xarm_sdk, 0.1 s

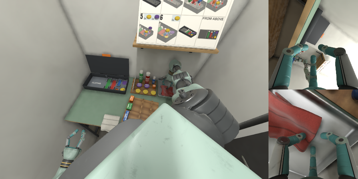R 309 -703 821, -6 8 -100, 60 -79 -10, 48, tips 0 -32 147, 28 16 147, -28 15 147. L 439 111 861, 66 -75 0, 66 58 49, 33, tips 0 25 147, 21 -12 147, -22 -12 147. Base. Head -42 52. Camera 80 -52 1538, 46 -41 -79, -67 -74 0
right.set_servo_cartesian([308.6, -703.4, 820.5, -174.5, 0.0, 37.4])
right.set_gripper_position(284)
right.move_thumb(0.0, -32.1, 146.6)
right.move_index(27.8, 15.7, 146.5)
right.move_middle(-27.5, 15.0, 146.6)
left.set_servo_cartesian([439.4, 110.7, 861.3, 90.0, 60.9, 41.3])
left.set_gripper_position(200)
left.move_thumb(0.0, 24.7, 146.8)
left.move_index(21.3, -12.3, 146.8)
left.move_middle(-21.6, -12.1, 147.1)
base.move(0.0, 0.0, 0.0)
head.move(-42.0, 52.0)

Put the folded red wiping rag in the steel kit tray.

right.set_servo_cartesian([307.5, -702.8, 817.9, -174.4, 0.0, 37.4])
right.set_gripper_position(290)
right.move_thumb(0.0, -32.2, 146.6)
right.move_index(27.9, 16.3, 146.7)
right.move_middle(-28.1, 15.9, 147.0)
left.set_servo_cartesian([439.2, 110.5, 861.4, 89.9, 61.0, 41.2])
left.move_thumb(0.0, 24.8, 146.8)
left.move_index(21.4, -12.3, 146.8)
left.move_middle(-21.8, -12.1, 147.1)
base.move(0.0, -0.2, 0.0)
